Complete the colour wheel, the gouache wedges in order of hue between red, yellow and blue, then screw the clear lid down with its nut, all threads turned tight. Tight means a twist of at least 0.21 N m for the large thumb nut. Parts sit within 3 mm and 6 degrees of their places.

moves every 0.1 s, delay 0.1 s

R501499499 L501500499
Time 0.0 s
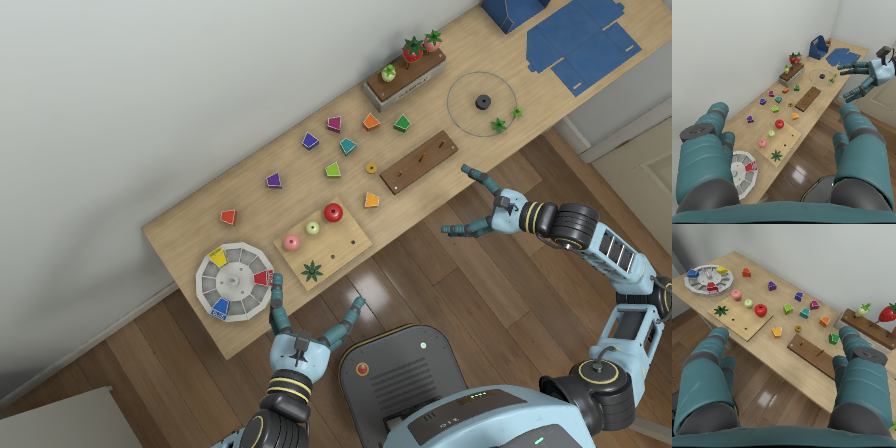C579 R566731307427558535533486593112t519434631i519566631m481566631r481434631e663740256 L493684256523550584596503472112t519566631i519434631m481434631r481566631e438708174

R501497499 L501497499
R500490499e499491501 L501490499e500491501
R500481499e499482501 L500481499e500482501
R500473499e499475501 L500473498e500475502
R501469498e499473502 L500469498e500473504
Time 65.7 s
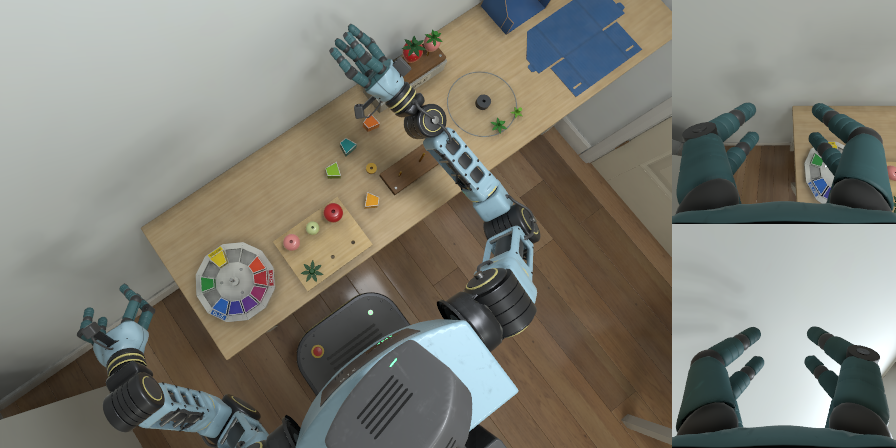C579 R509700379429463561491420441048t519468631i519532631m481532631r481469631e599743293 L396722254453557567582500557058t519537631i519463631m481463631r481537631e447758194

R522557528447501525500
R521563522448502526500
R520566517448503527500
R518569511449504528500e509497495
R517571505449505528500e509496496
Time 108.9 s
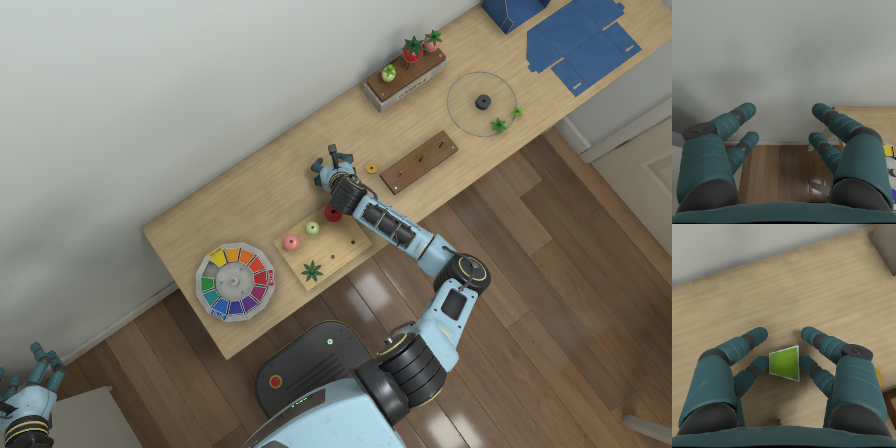C579 R500793347483579559596500527032t519476631i519525631m481524631r481475631e567739266 L358722228453558567582500557058t519537631i519463631m481463631r481537631e409758167

Rt500505499i500492498m500492498r500509498
Rt500498501i500502501m500500501r500501500
Rm500501500
R500497499
R500489498m500499500r500502500
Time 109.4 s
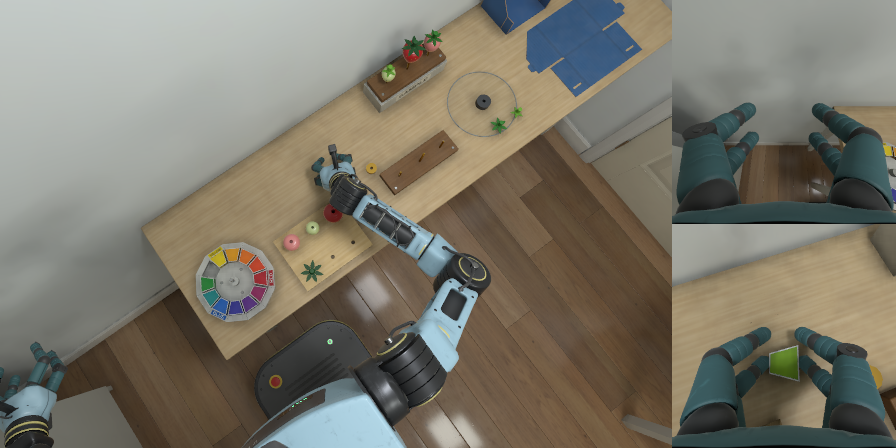C579 R500793347483579559596500527025t519478631i519520631m481524631r481476631e567739266 L358722228453558567582500557058t519537631i519463631m481463631r481537631e409758167

R498478497500498500500m500498500
R489469489500489500500r500503500
R478467480500480500500e513480508
R468472471500472500500m500497499r500503499
R463480466500468500500r500503499
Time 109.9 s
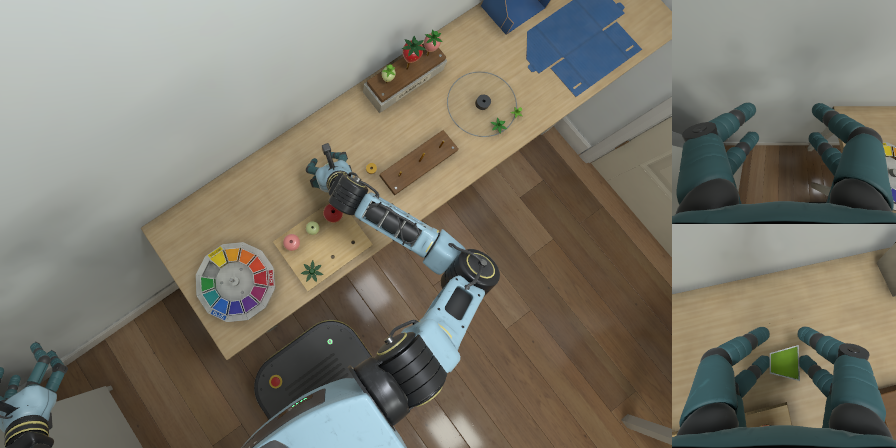C579 R493782341472579555589500546028t519477631i519522631m481524632r481477632e571733268 L358722228453557567582500557058t519537631i519463631m481463631r481537631e409758167

R461488464500465500500m500496499
R460493464500464501500r500503499
R460496463500464501500m500496499
R460498463499464501500r500504499
R460499463499464501500m500495499
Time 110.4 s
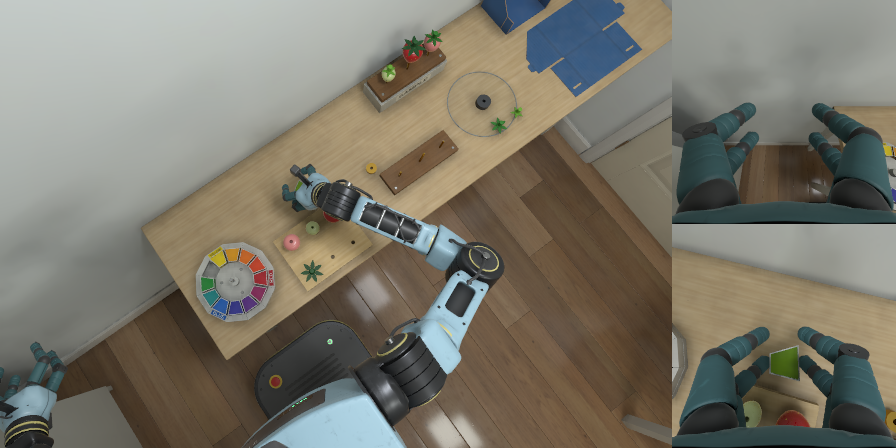C579 R476778327450579536558500581028t519477631i519522631m481524631r481477631e571731270 L358722228453558567582500557058t519537631i519463631m481463631r481537631e409758167

R460499463499464501500
R461499463500464501500
R461499462500464501500
R461499463500464500500m500495499
R461499463500464500500r500505499
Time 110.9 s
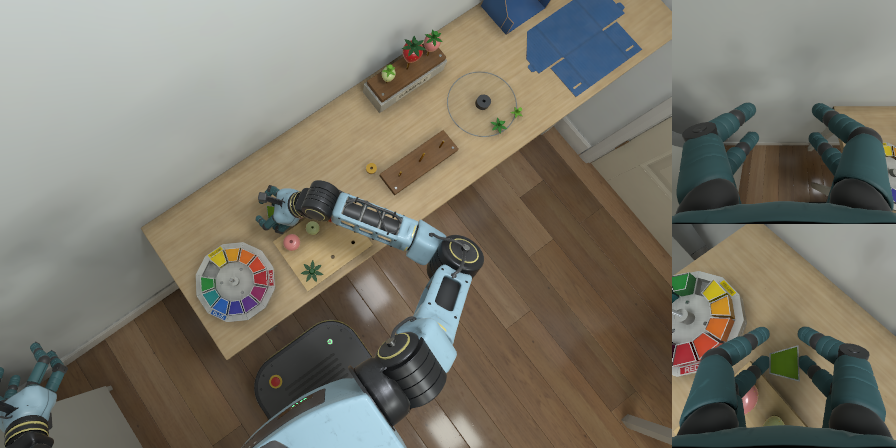C579 R457779309439579501502500600028t519477631i519522631m481523631r481477631e559735275 L358722228453558567582500557058t519537631i519463631m481463631r481537631e409758167

R461499463500464500500
R462499463499465500500m500494499
R462498463499465500500
R463498463500465501500
R463499463500465501500m500494498r500505498
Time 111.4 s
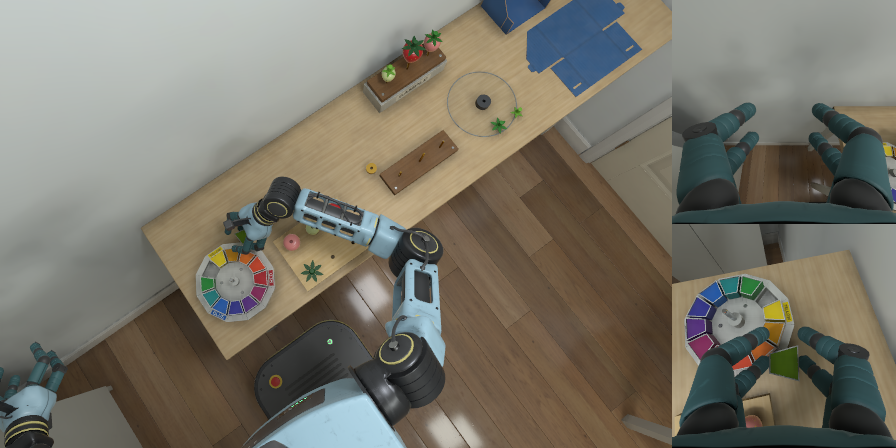C579 R439778293447579469450501587028t519477631i519522631m481523631r481476631e539739280 L358722228453558567582500557058t519537631i519463631m481463631r481537631e409758167

R464500464500465500500r500506498
R464501464500465500500
R465503466500466500500
R472508472501472500500
R480512479501480500500
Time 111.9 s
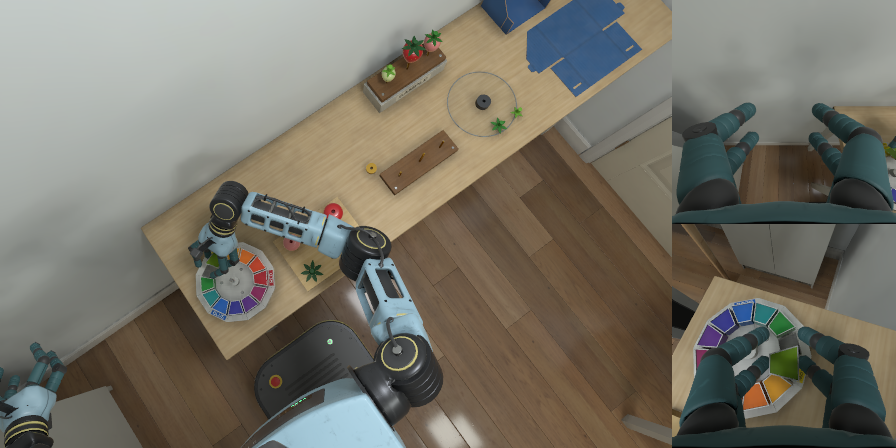C579 R424780278470579446414501550028t519477631i519522631m481523631r481477631e512736279 L358722228453558567582500557058t519537631i519463631m481463631r481537631e409758167

R490510488501489501500r500507499
hold
hold
R501499500500500500500
Rr500507498
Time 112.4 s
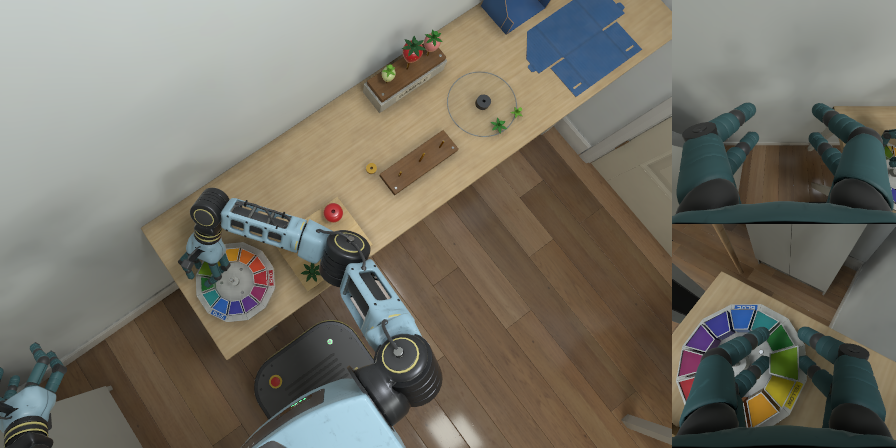C579 R421783275474579444409500542028t519477631i519522631m481523631r481477631e507735277 L358722228453558567582500557058t519537631i519463631m481463631r481537631e409758167

Rm500493499
hold
Rr500507498
Rm500493498
R502501499r500507498
R501506500501500500500
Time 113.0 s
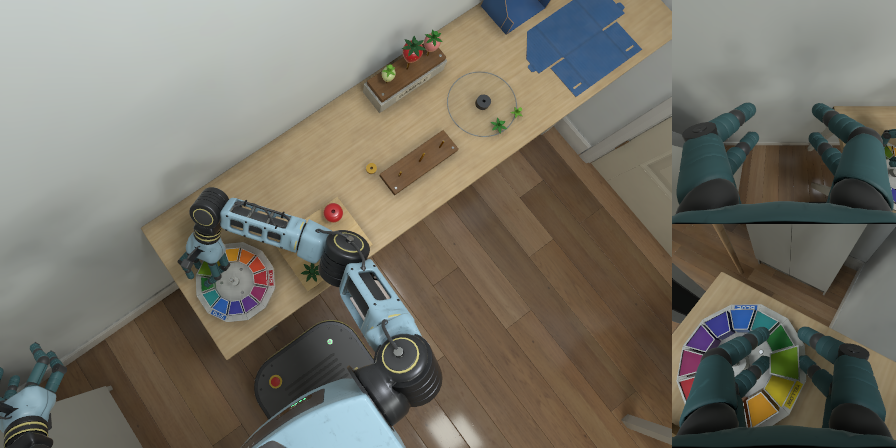C579 R421783275475579444409501542028t519477631i519522631m481523631r481477631e506735277 L358722228453558567582500557058t519537631i519463631m481463631r481537631e409758167

R501511500502500500500m500492498
R501513500
R502512500
R501510500501501500500
R501509499
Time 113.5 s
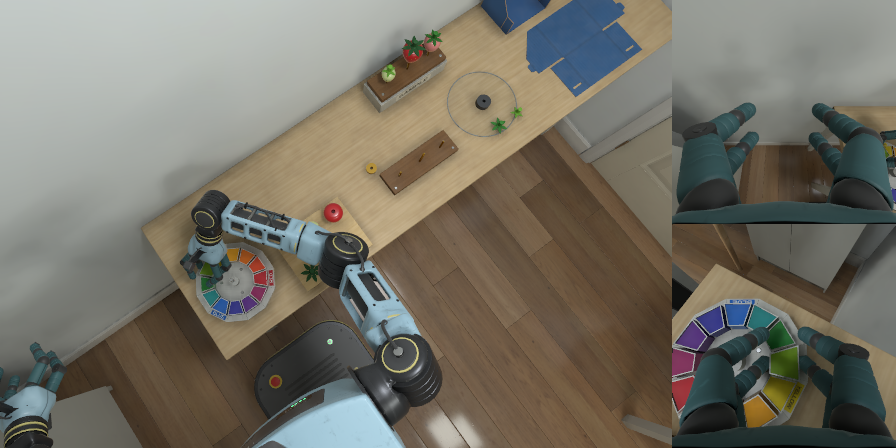C579 R421787275475580445409500542028t519477631i519522631m481523631r481477631e506736276 L358722228453558567582500557058t519537631i519463631m481463631r481537631e409758167

R501508499
R501507499r500508498
hold
Rm500491498
hold
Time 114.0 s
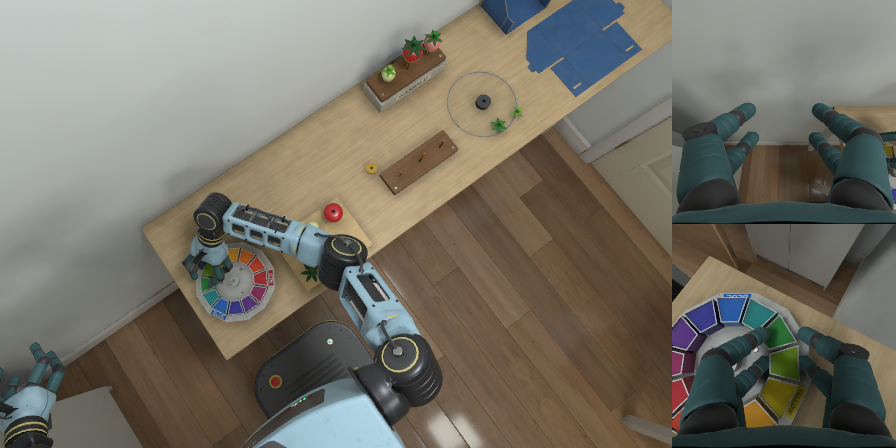C579 R421791275475580446409500542028t519477631i519522631m481523631r481477631e505737276 L358722228453558567582500557058t519537631i519463631m481463631r481537631e409758167

hold
Rm500491497
hold
R502499500
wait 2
R502500500
